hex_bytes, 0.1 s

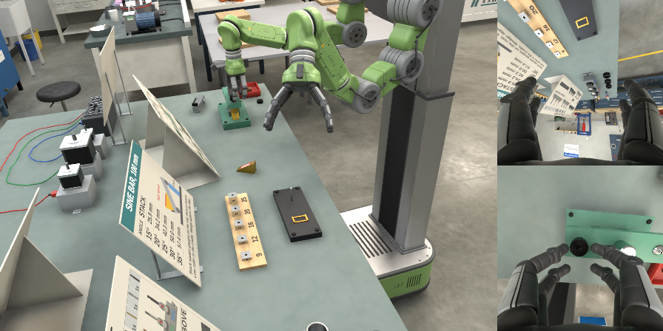R -94 610 1477, 0 100 0, -28 0 96, 32, tips 19 -24 146, 18 24 146, -18 24 146, -18 -24 146. L 82 452 875, -14 77 -63, 98 0 -21, 126, tips 18 74 147, 18 -74 147, -18 -74 147, -18 74 147. Base. Camera 737, -5 54 84, 100 8 0

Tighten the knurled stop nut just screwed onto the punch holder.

8027FC8068027F87C1CC580082B7FE8007D07FC8007BD7FC8008507FE800800800800800800000800800800800800800800800800800800800800800800
